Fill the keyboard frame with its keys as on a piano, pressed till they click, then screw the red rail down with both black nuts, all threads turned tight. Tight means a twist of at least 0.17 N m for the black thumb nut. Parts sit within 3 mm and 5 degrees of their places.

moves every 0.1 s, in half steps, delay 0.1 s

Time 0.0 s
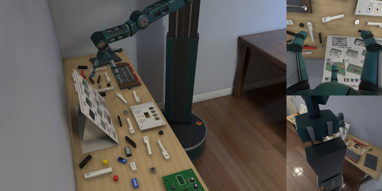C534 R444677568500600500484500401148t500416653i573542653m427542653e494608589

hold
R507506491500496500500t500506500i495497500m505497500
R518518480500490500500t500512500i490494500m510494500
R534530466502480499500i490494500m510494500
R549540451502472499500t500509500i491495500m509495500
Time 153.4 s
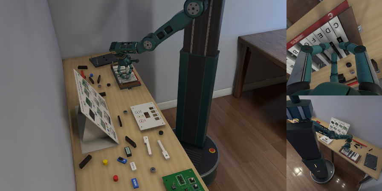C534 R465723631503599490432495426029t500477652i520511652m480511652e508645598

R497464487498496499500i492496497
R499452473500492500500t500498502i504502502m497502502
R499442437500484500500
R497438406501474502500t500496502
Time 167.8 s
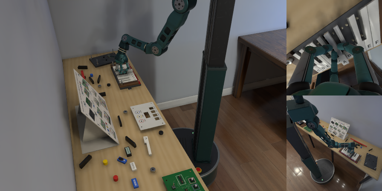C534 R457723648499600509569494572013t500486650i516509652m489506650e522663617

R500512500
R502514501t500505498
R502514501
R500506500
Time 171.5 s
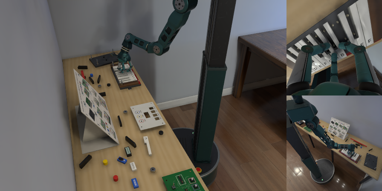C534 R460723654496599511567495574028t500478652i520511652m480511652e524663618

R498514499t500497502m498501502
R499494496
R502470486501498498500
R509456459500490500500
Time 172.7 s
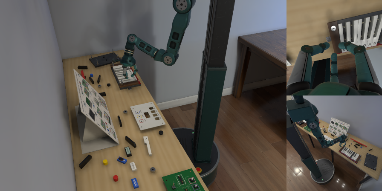C534 R471709608494600508537495593030t500476653i520511652m480512652e539671599

R533500364497470497500
R533502366497470497500
R531502365497468497500
R533504366497468497500
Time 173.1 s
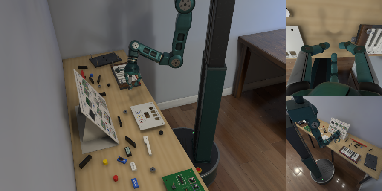C534 R479709580494600506515495599030t500476653i520511652m480512652e546672593

R530504367494470498500
R532504368495470496500
R531504363497470497500
R531506363497470497500
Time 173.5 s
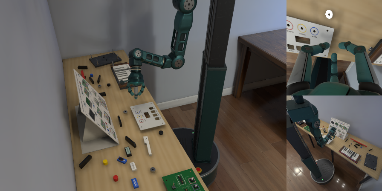C534 R486710552495600503493496600030t500476653i520511652m480512652e546672590

R531508365497470497500
R531508363497468497500
R531508363497470497500
R531510363497470497500
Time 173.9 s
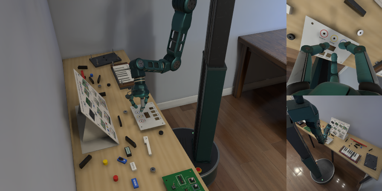C534 R493712523497600502470497595030t500476653i520511652m480512652e540671581

R531510365497470497500
R531510363497470497500
R531512365497470497500
R530516376497472497500
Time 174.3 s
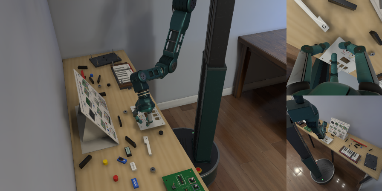C534 R500714495498600501450498587030t500476653i520511652m480512652e532665564

R525520395497476497500
R516522426498482499500
R510522455498490499500
R504520476498494499500
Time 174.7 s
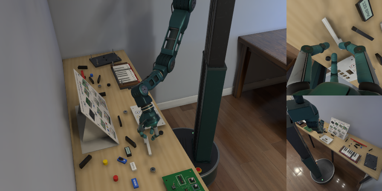C534 R504719475499600501437499578030t500476653i520511652m480512652e527654546

R502516486
R500510492
hold
hold
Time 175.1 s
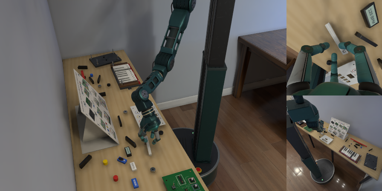C534 R505722473500600501436499577030t500476653i520511652m480512652e526650542

hold
R500500500
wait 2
R495508496
R491518495498502499500
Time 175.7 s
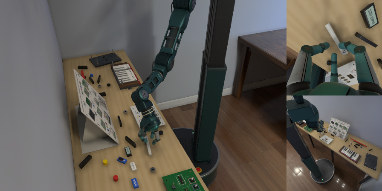C534 R505722473500600500436500577030t500476653i520511652m480512652e526650542

R491526495
R493528496
R495524496
R498520499
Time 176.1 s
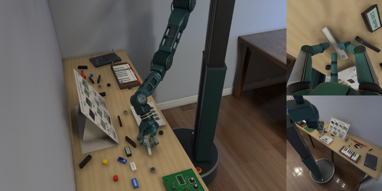C534 R503727471500600500437500578030t500476653i520511652m480512652e523646539

R500514500
R500504500
hold
hold
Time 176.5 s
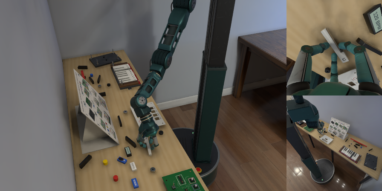C534 R503729471500600500437500578030t500476653i520511652m480512652e522643536

Rt500503500i498499500m502499500
Rt500505500i496498500m504497500
Rt500505500i496497500
Rt500505500i496497500m504497500
Rt500502499i497498499m503498499
